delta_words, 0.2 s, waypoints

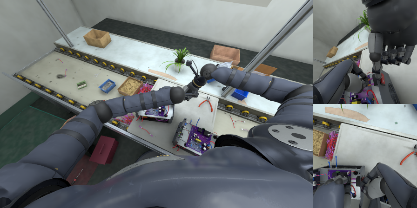R 124 527 343, -70 53 -48, 28 82 50, 0, tips 13 38 123, 18 49 125, 6 44 68, -10 41 61, -21 40 55. L 64 546 352, -10 99 -1, 12 0 -99, 0, tips 13 -42 123, 17 -50 125, 6 -45 63, -10 -43 56, -22 -42 51. Base. Head -13 60. Camera 730, 0 86 51, 100 0 0

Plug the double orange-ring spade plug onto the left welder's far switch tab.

R left 1 ccw 1 tipleft 1t501503499i501504500m500500500r500500500l500500500 L right 1 away 1 cw 1 tipright 1 open 1t503496498i501504497m500500506r500502506l500501505 B500500500
